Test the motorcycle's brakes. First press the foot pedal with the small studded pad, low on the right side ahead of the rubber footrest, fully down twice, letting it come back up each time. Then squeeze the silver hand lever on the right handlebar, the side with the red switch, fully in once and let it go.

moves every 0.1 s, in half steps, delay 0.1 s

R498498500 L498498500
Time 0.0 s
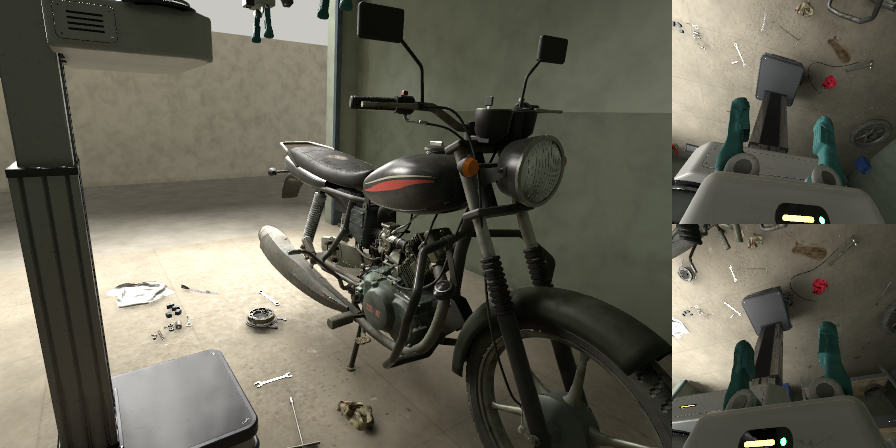C515 R500450462500600500553500415072e433361444 L454453524500600500553500415072e386360519

R498500500 L498500500
R496506500e500506500 L498506500e500506500
R496512500e498514500 L496512500e498514500
R498518500e498522500 L496518500e498522500
R498524500e500528500 L496524500e498528500
R498532500e500534500 L498532500e500534500
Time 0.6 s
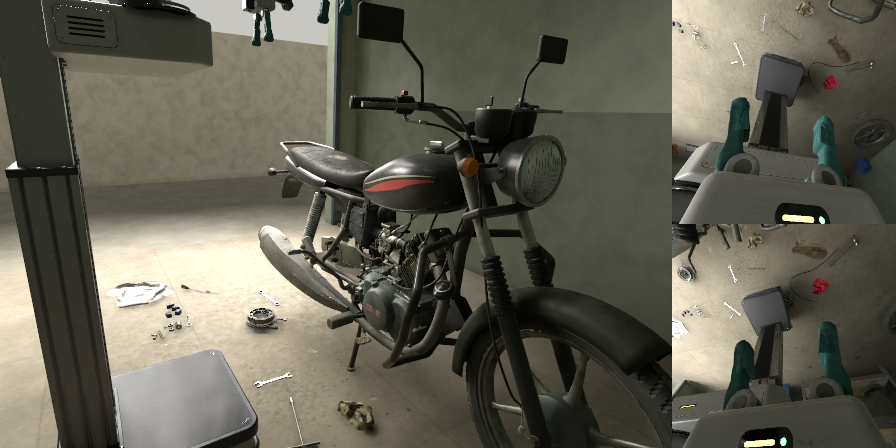C515 R500454462500600500553500415072e434365444 L454456523500600500553500415072e386365519

R496538500e500540500 L498538500e500540500
R498544500e500544500 L498544500e502544500
R498550500e502546500 L498550502e504546500
R498552500e504546500 L498554502e506546501
R496548500e502544500 L496550500e504544500
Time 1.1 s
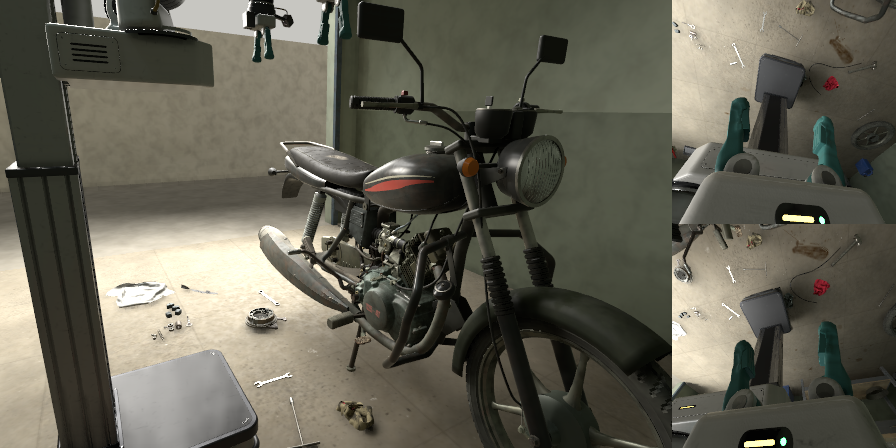C515 R500464462500600500553500415072e434373444 L454466524500600500553500415072e387373519

R496542500e500542500 L496544498e500542500
R496540500e500542500 L498540500e498542500
R498540500e500542500 L498540500e500542500
R498542502e500544500 L498542500e500542500
R498538502e498542500 L498540500e498542500
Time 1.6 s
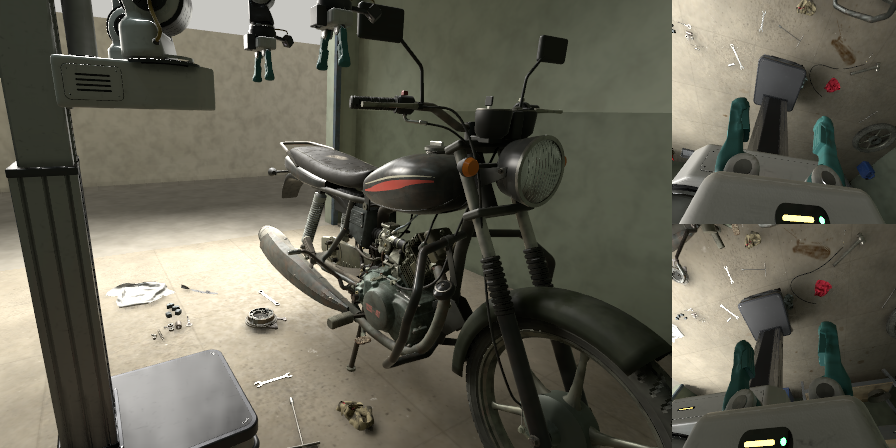C515 R500476462500600500553500415072e434385445 L454478524500600500553500415072e387385519

R498540500e498544500 L496542500e498544500
R498542500e500544500 L496542500e500544500
R496542500e500544500 L498542500e500544500
R498540500e498542500 L498540500e498542500
R498542500e500544500 L498544500e500544500
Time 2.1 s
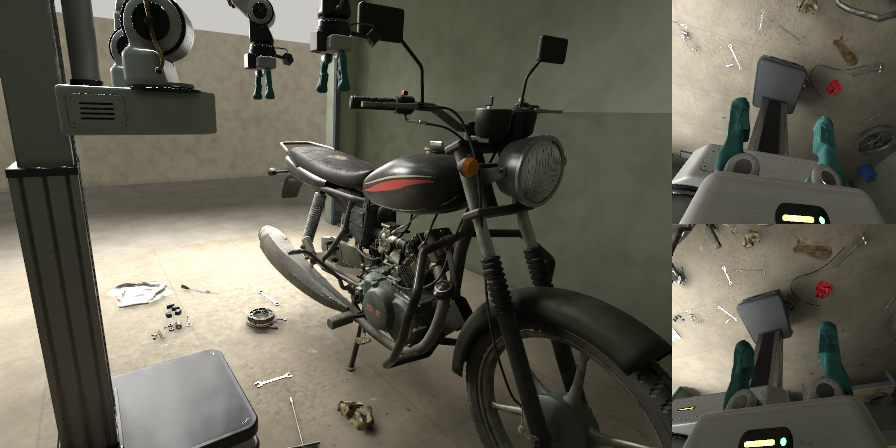C515 R500488462500600500553500415072e434398445 L454491524500600500553500415072e387398519

R498542500e500544500 L498542500e500544500
R496542500e498544500 L498542500e498544500
R498540500e498544500 L498540500e498544500
R498544500e500544500 L496544500e500544500
R498542500e500544500 L498542500e500544500
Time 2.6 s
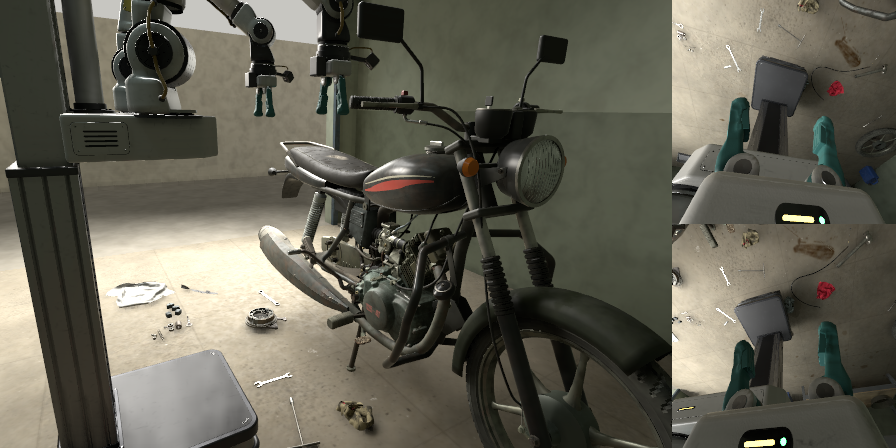C515 R500498462500600500553500415072e434407445 L454501524500600500553500415072e387407519

R498542500e498544500 L498542500e498544500
R498542500e498544500 L498542500e500544500
R496542500e500544500 L496542500e500544500
R496540500e498544500 L498542500e500544500
R498542500e500544500 L498542500e500544500
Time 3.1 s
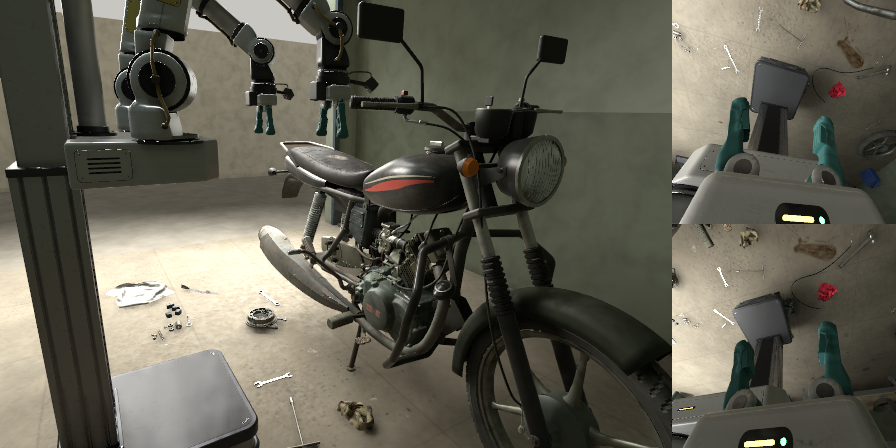C515 R500511462500600500553500415072e434421445 L453513523500600500553500415072e387421519

R498542500e500544500 L498542500e500544500
R498542500e500544500 L498542500e500544500
R498542500e500544500 L498544502e500544500
R498544500e500544500 L498544502e500544500
R498544500e500544500 L498544500e500544500
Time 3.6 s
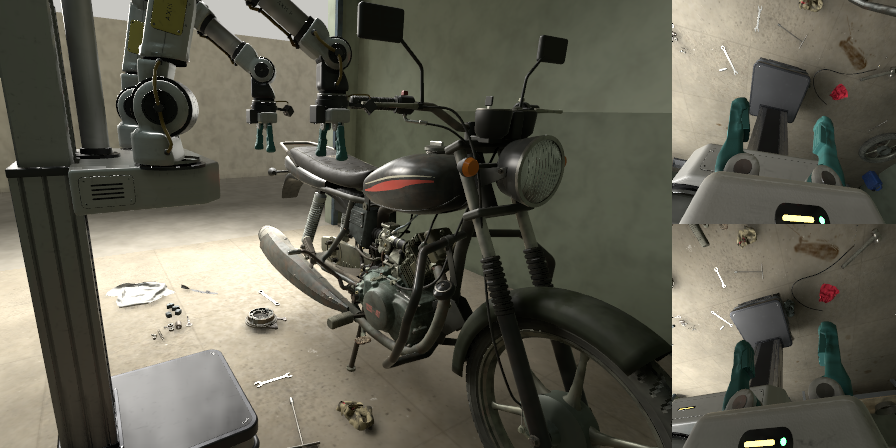C515 R500521462500600500553500415072e434430445 L454524524500600500553500415072e387430519

R498540500e500544500 L498540498e498544500
R498542500e500544500 L498542500e500544500
R498540500e498542500 L498540500e498542500
R498540500e500542500 L498540500e498542500
R498542500e500544500 L498542500e500544500
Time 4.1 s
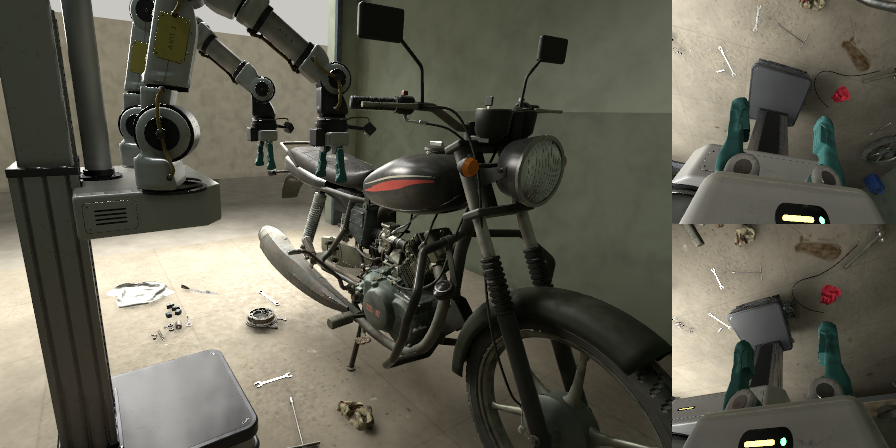C515 R500533462500600500553500415072e434443445 L454536524500600500553500415072e387443519

R498544500e500544500 L498546500e500544500
R498542500e498544500 L498542500e500544500
R498538500e498544500 L498540500e498544500
R498536500e496544498 L498536500e496544500
R498532500e494544497 L498532500e494544499
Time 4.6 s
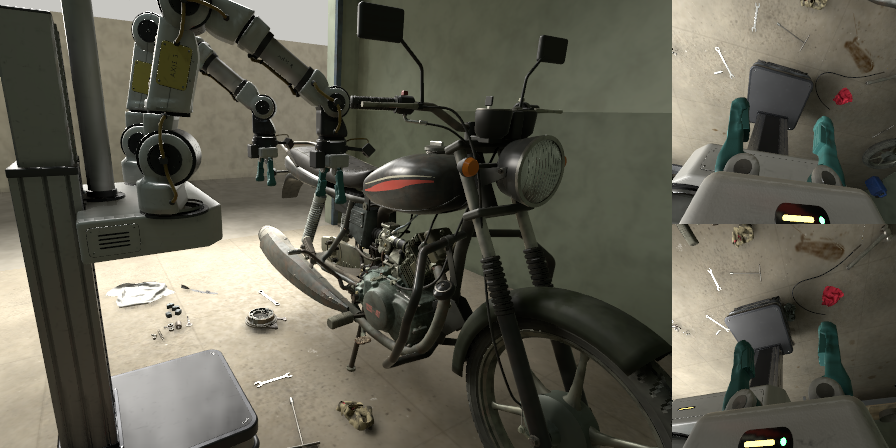C515 R500545462500600500553500415072e434455444 L454547524500600500553500415072e387455519

R498526500e496534500 L498526500e494534499
R498518502e498524500 L498518502e498524500
R498512502e500512500 L498512500e500512500
L498506500
hold
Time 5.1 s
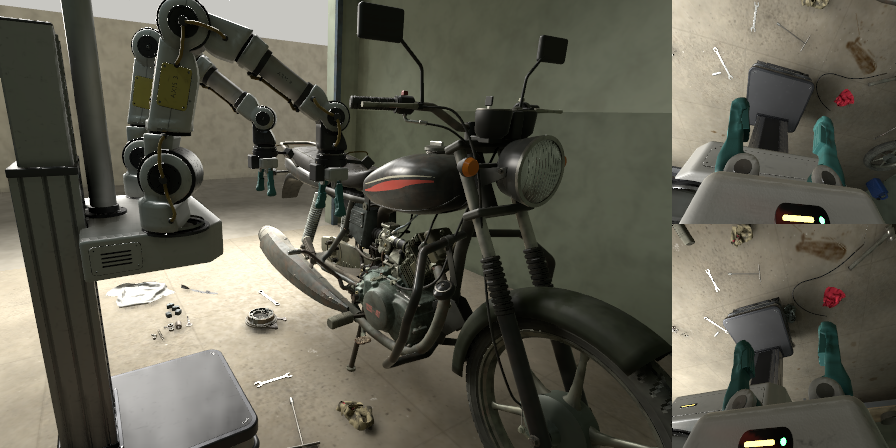C515 R500550463500600500553500415072e433460444 L453552524500600500553500415072e386460519

hold
R498502500 L498502500
R498508500e500510500 L498508500e500510500
R498518500e500522500 L498520500e500522500
R498530500e498534500 L498530500e498534500
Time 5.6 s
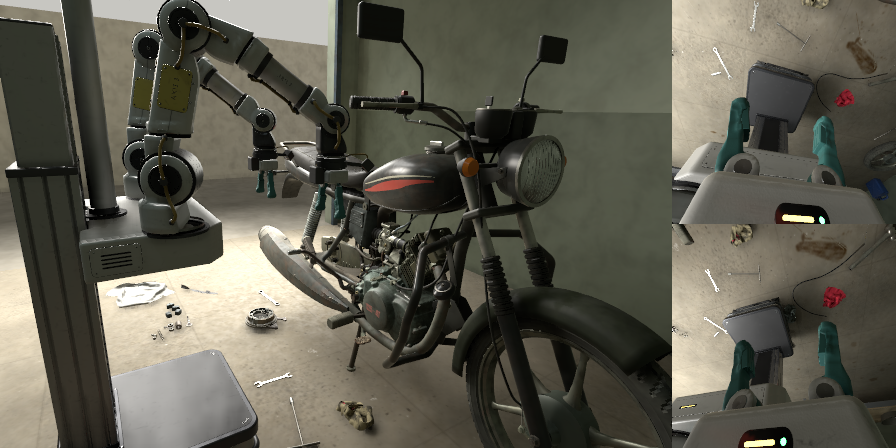C515 R500551463500600500553500415072e434461444 L453554524500600500553500415072e386461519

R498540500e500540500 L498540500e500540500
R498550500e504544500 L498550500e504544500
R498556500e506546501 L498556500e508546501
R498550500e504546500 L498550500e504546500
R498544500e500544500 L498544500e500544500
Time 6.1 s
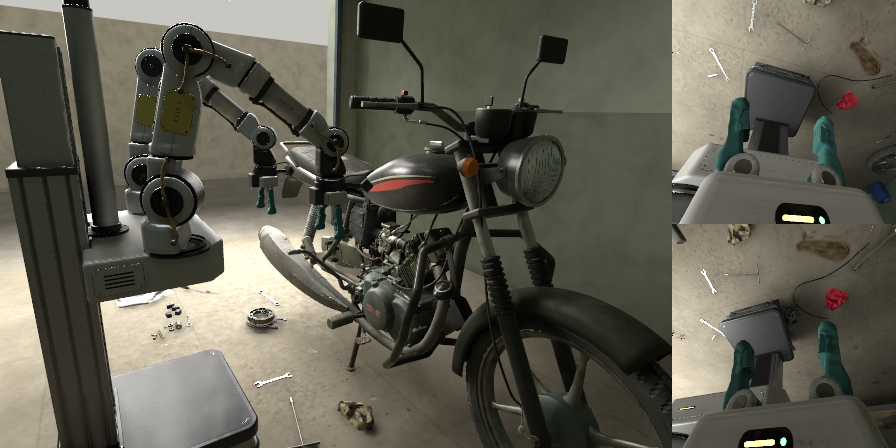C515 R500564463500600500553500415072e434471444 L453566523500600500553500415072e387471519

R498540500e500544500 L498542500e500544500
R498542500e500544500 L498542500e500544500
R500544500e500544500 L498544500e500544500
R500540500e500544500 L498542500e500544500
R498540500e498542500 L500542500e500544500
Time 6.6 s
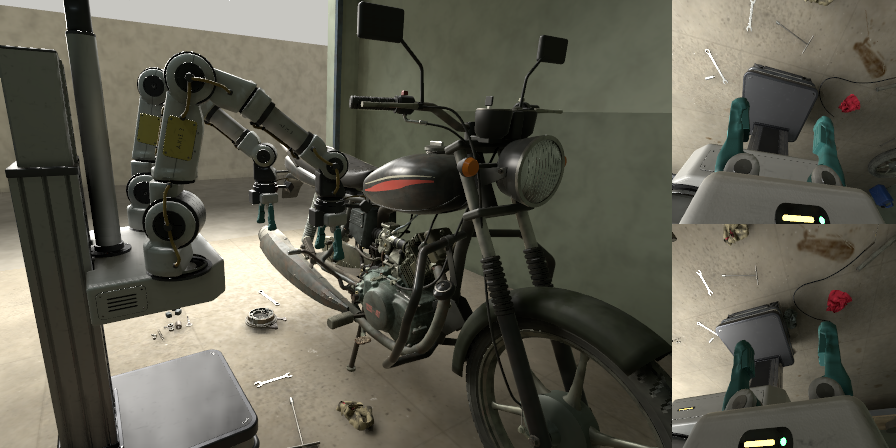C515 R500575463500600500553500415072e434483444 L453578523500600500553500415072e387483519

R498542500e498544500 L500542500e500544500
R498544500e500544500 L498542500e500544500
R498540500e500544500 L498542500e498542500
R498538500e498542500 L498540502e498542500
R498540500e500544500 L498542502e500544500
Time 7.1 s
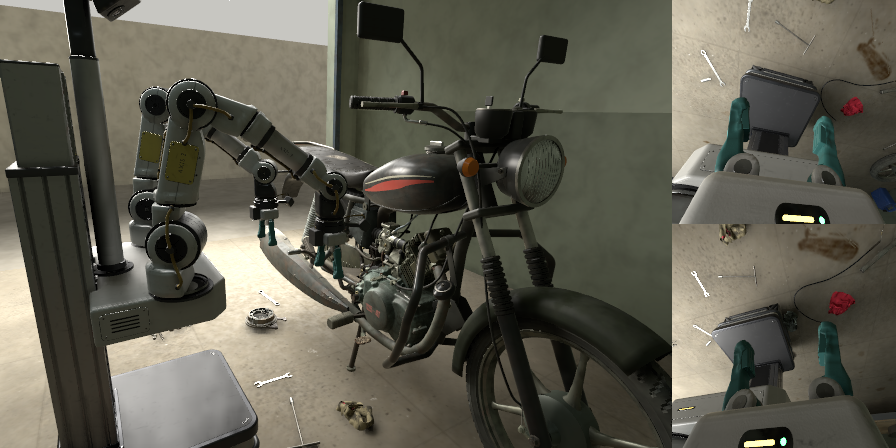C515 R500587462500600500553500415072e434496444 L453590524500600500553500415072e387496519

R498544500e500544500 L498542500e500544500
R498542500e500544500 L498542498e500544500
R500540500e500544500 L498540500e498544500
R500534500e496544500 L500536500e496544500
R498526500e494538499 L500526500e494538499
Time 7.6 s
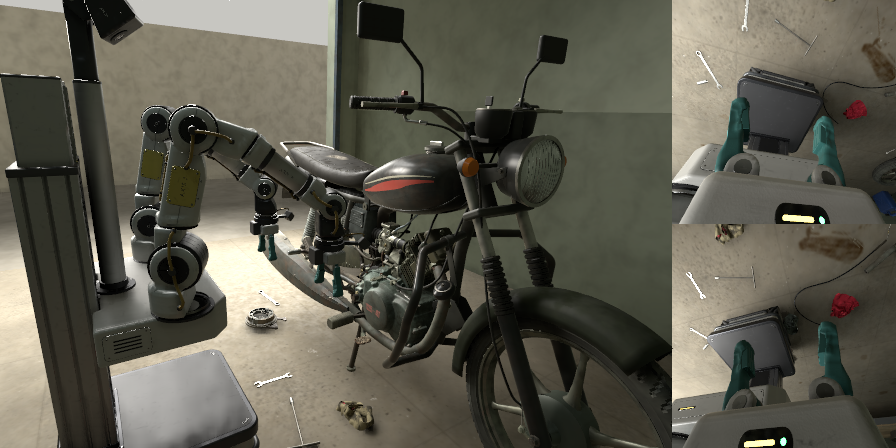C515 R500597462500600500553500415072e434505444 L453600524500600500553500415072e387505519

R498514500e496524500 L498514500e496524500
hold
hold
hold
hold
hold
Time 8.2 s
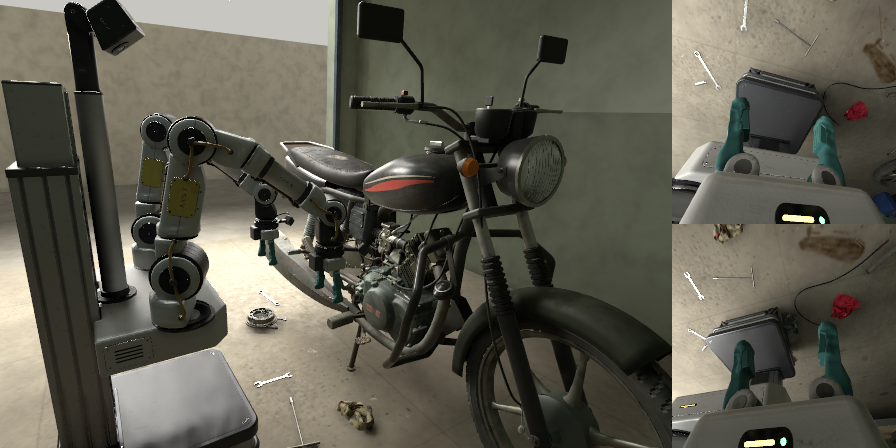C515 R500600462500600500553500415072e433511444 L453603524500600500553500415072e386510519

R500514518505498493460
R503530539512496483460
R505544559517494480460
R506552569517494480500
R507560579517494480460
R506564585517494480463
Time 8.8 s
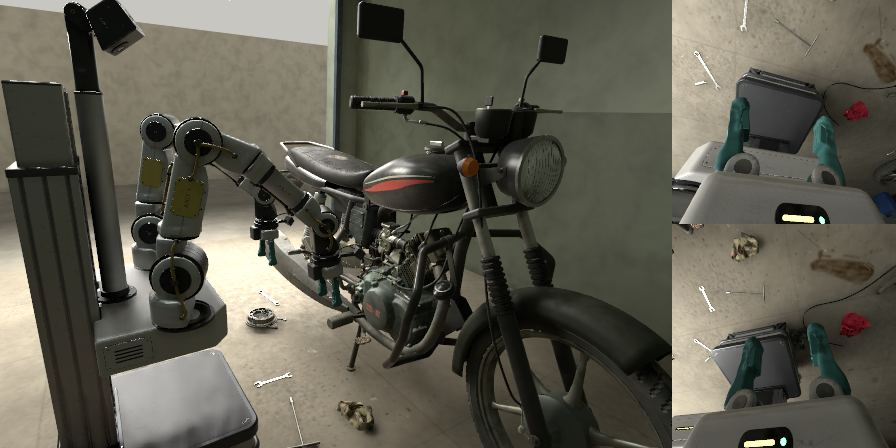C515 R501609473511599509556501417037e436511446 L453603524500600500553500415072e386510519

R505568589517494480500
R508566588517494478500
R508566588517494478500
R505566589517494478500
R507566590517494480500
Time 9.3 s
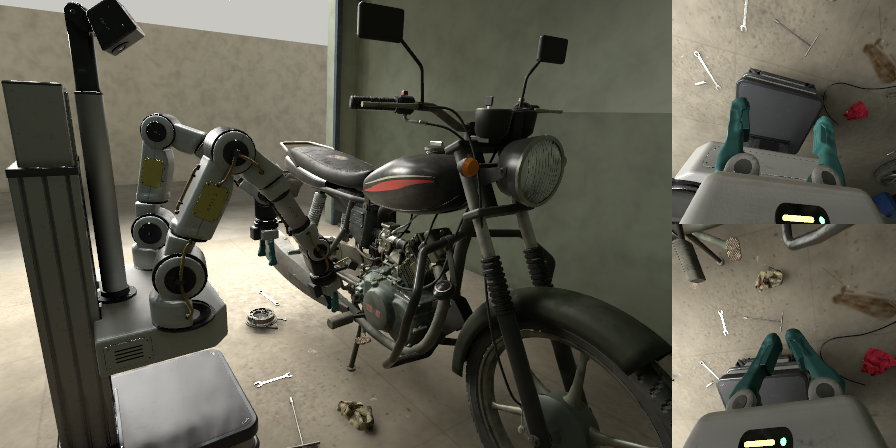C515 R504628497528593524561502421000e452519458 L453603524500600500553500415072e386510519

R510566588517494480500
R516566586517494478500
R518564585517494478500
R526566584517494478500
R533566580517494480500
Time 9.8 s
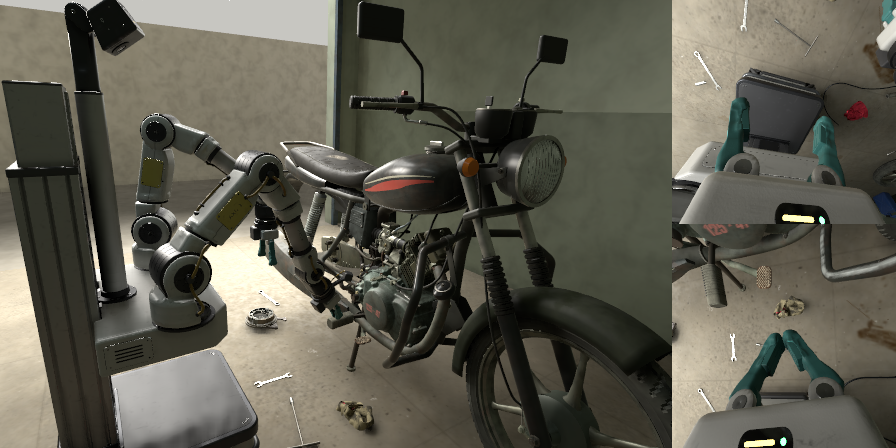C515 R508645520542582538565502424000e462535477 L453603524500600500553500415072e386510519

R541564575517494480500
R550562572517494478500
R558560569517494478500
R559558563517494480500
R552556553512496487500
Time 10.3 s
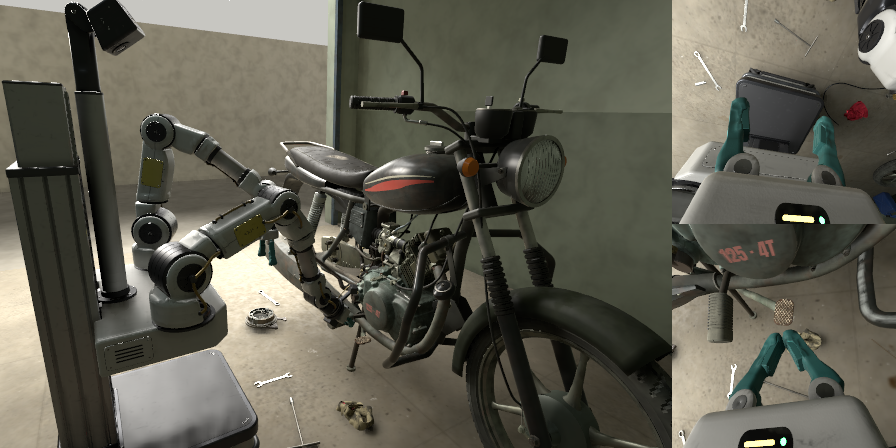C515 R521662539553568550569500427000e470560487 L453603524500600500553500415072e386510519

R543554541
R531544530
R520534519
R509518509
hold
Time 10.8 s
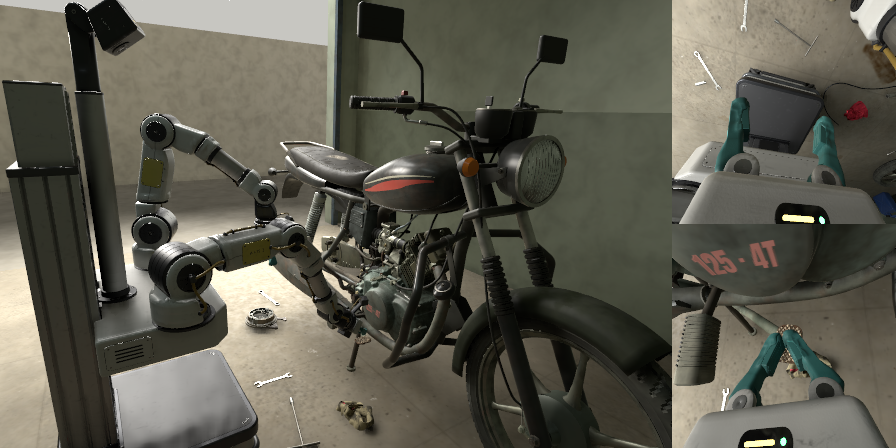C515 R530674547555564553570500428000e472576489 L453603524500600500553500415072e386510519

hold
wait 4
R500496500
hold
hold
hold
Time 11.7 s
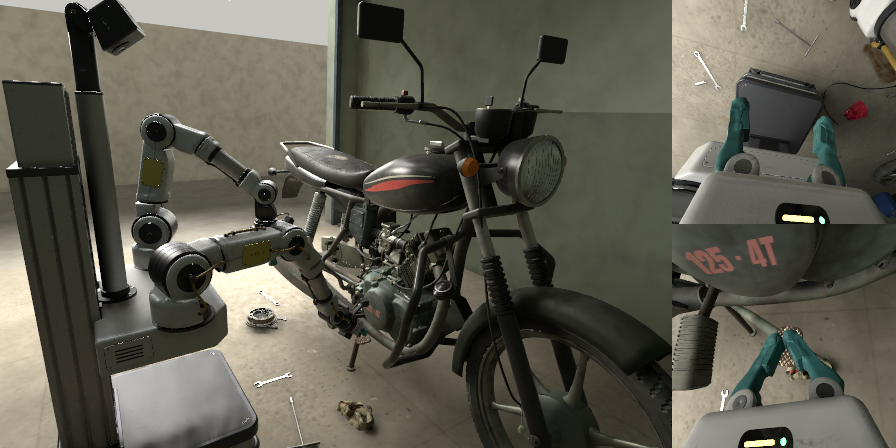C515 R530674547555564554570500428000e471575489 L453603524500600500553500415072e386510519

R500520500
R500542500
R498554500
R496554502
R496552503
R496546503
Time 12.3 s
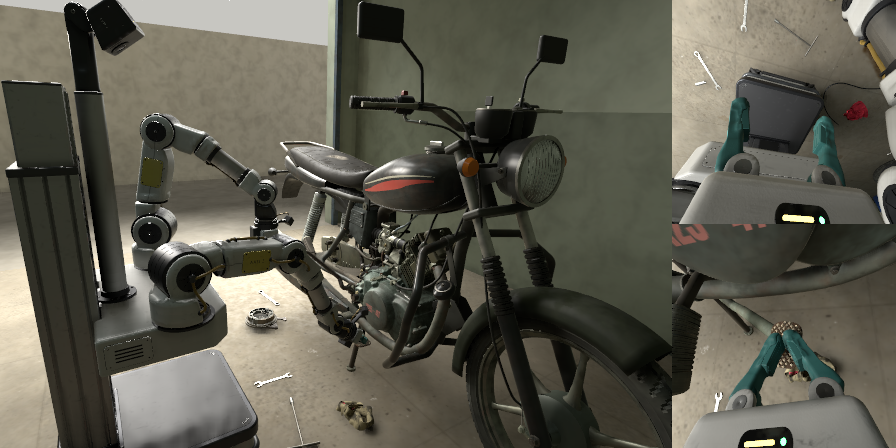C515 R530685548555564554570500428000e471588488 L453603523500600500553500415072e386510519

R496536502
R496532502
R496526502
R496522500
R496518500
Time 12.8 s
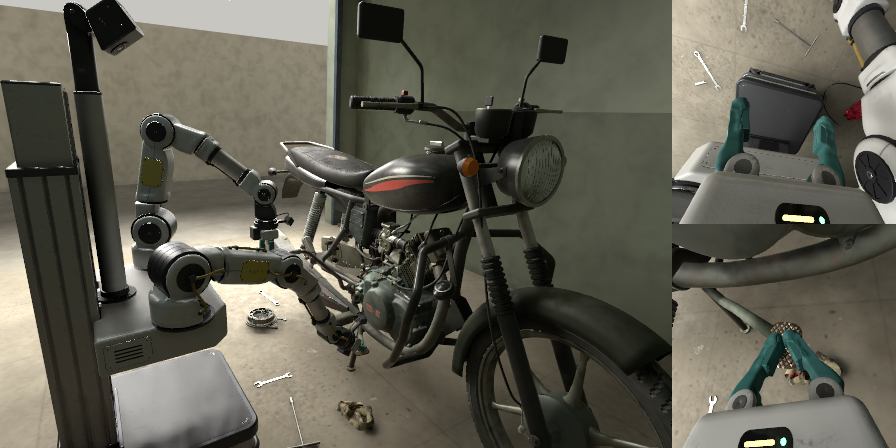C515 R529691549555563554570501428000e469595488 L453603524500600500553500415072e386510519

hold
R498514498
R498516500
R498516500
R498516498
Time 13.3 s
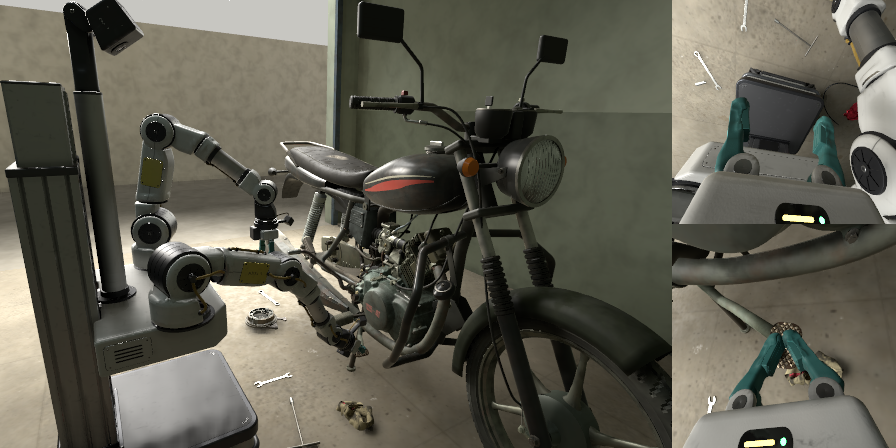C515 R529692550555563554570501428000e469597488 L453603524500600500553500415072e386510519

R498516498
R498516498
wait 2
R498516498
R498518498
hold
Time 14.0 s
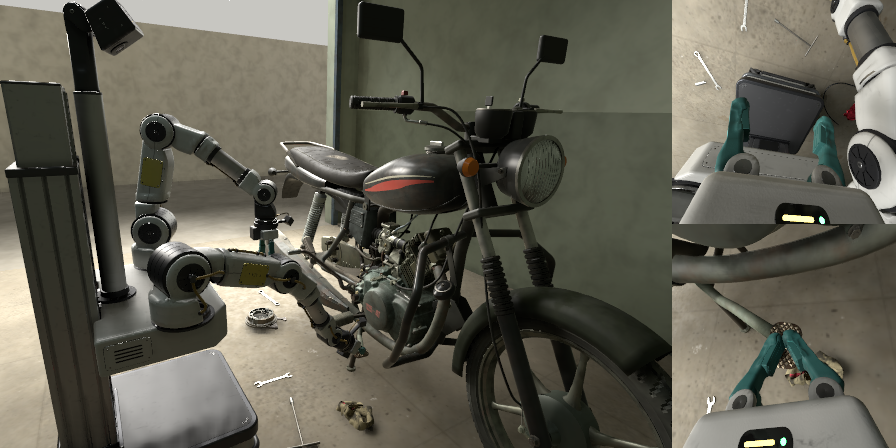C515 R529693550555563554570501428000e468597488 L453603523500600500553500415072e386510519

hold
R501498494
R501476490
R503452488
R503440490
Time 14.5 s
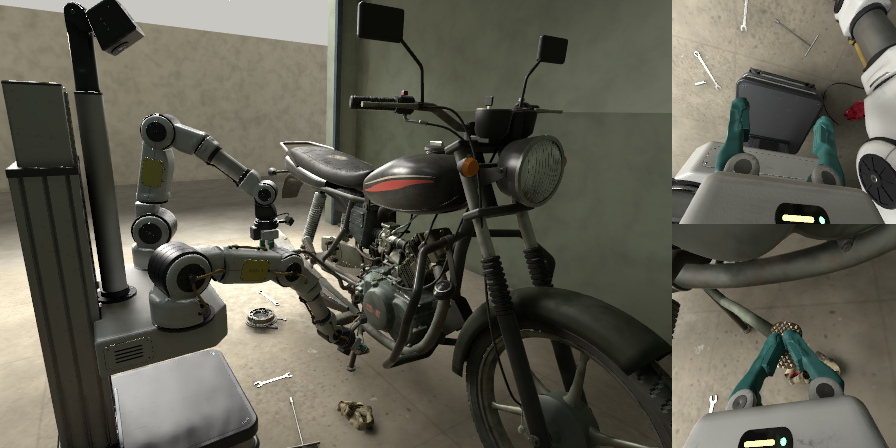C515 R529688549555564554570501428000e470593488 L453603524500600500553500415072e386511519

R503438494
R502444496
R500460498
R502476500
R500508502
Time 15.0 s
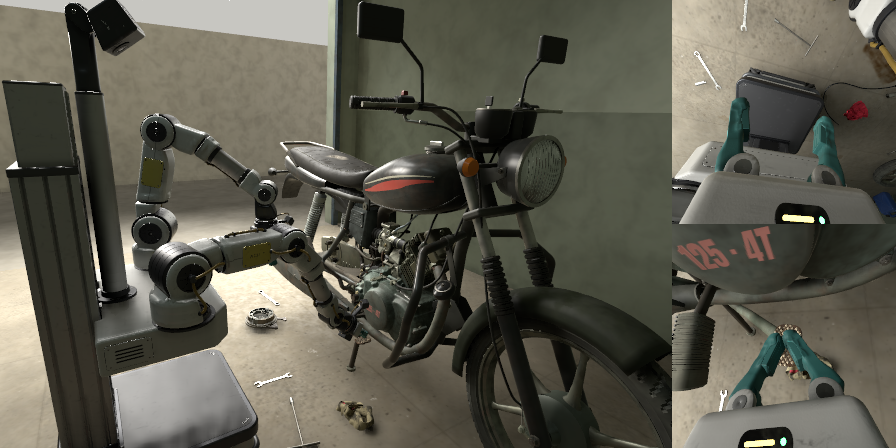C515 R530675547555564554570500428000e472577489 L453603524500600500553500415072e386511519

R500536500
R498552500
R496554502
R496556503 L500500500
R493554505
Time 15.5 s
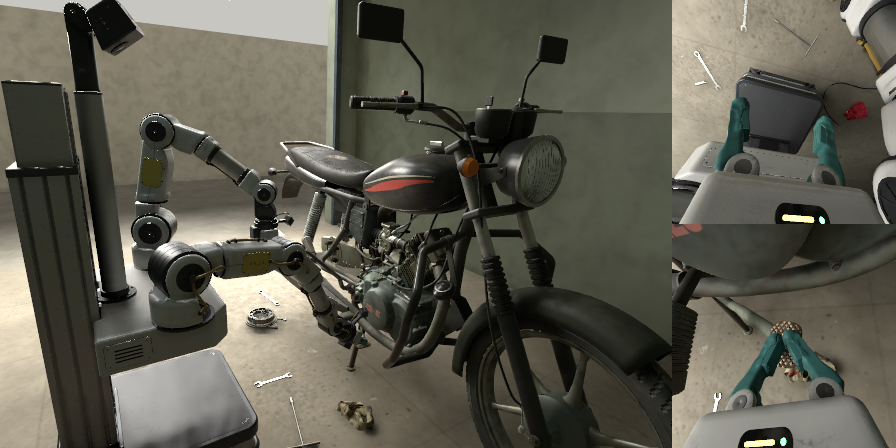C515 R530685548555564554570500428000e471585489 L453603523500600500553500415072e386510519

R496542503
R496532503
R496526502
R496522500
R498518500
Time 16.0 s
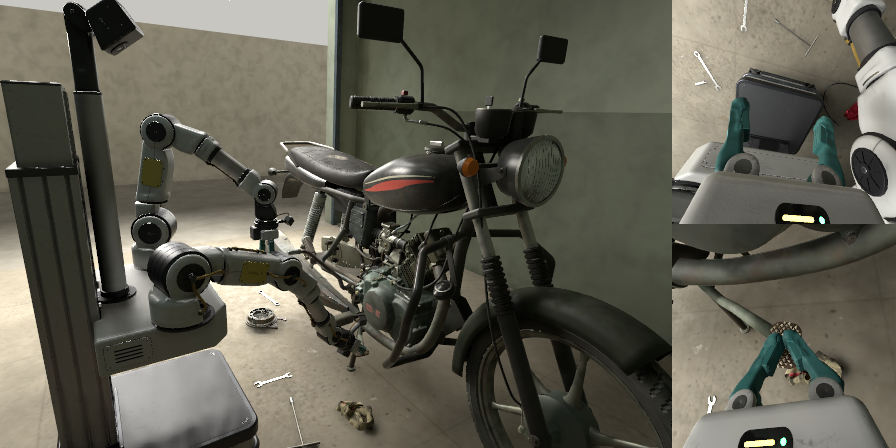C515 R529692549555563554570500428000e469596488 L453603524500600500553500415072e386510519

R498516500
R498516498
hold
R498516498
R498518498
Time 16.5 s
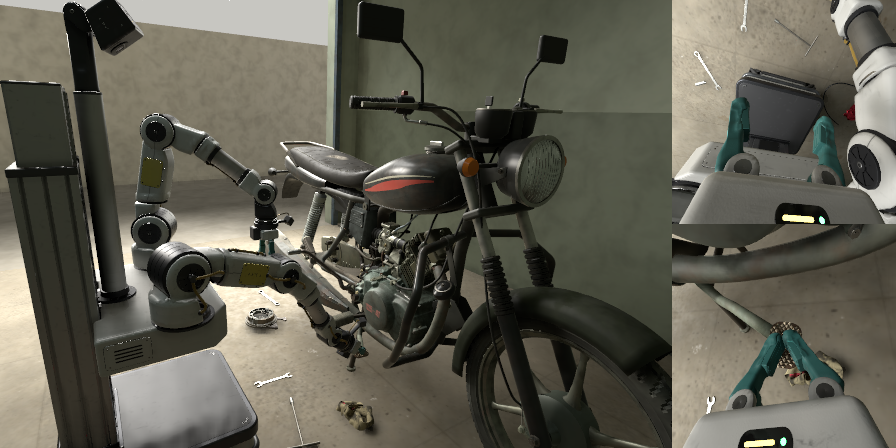C515 R529693550555563554570501428000e468597488 L453603524500600500553500415072e386510519

R498520498
hold
R498522498
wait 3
Re483522506
Re472522517
Re465524520
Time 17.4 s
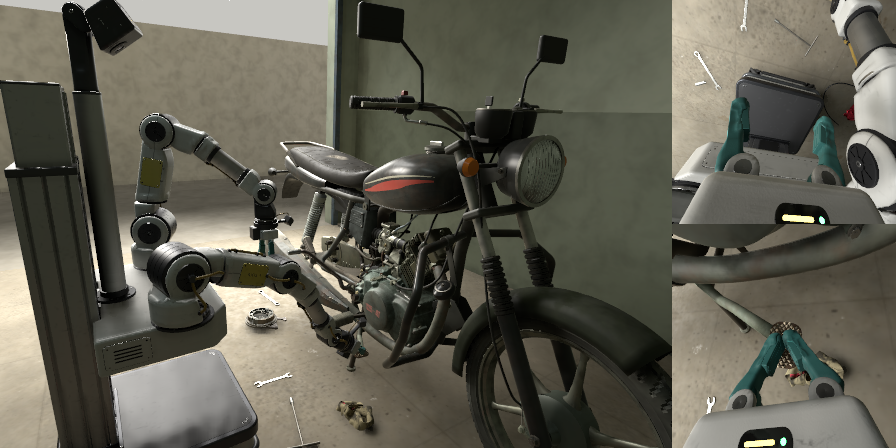C515 R529693550555563555570501428000e468598488 L453603523500600500553500415072e386510519

Re463528520
Re462530516
R501506494
R503484492
R505456489e498448520
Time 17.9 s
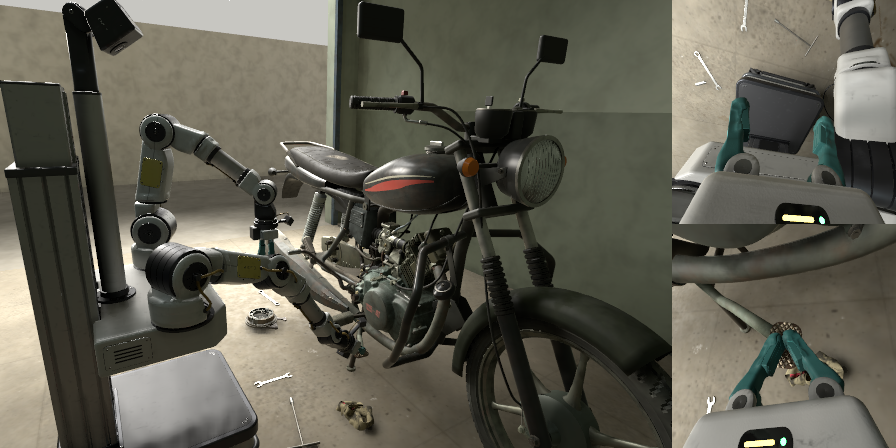C515 R529693550555563555570501429000e461599494 L453603524500600500553500415072e386511519

R505440489e496434520
R503428492e496424516
R502420496e505416505
R501408494502500504500
R499396488505498511500
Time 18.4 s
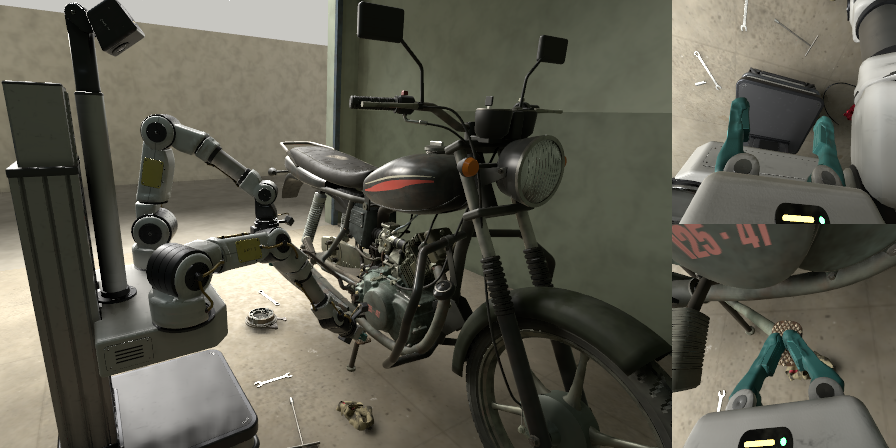C515 R529677547555564554570500428000e461580498 L453603524500600500553500415072e386511519

R495394477506496517500
R492396467506496519500
R491398459508496519500
R489400454508496519500
R490400450508496521500
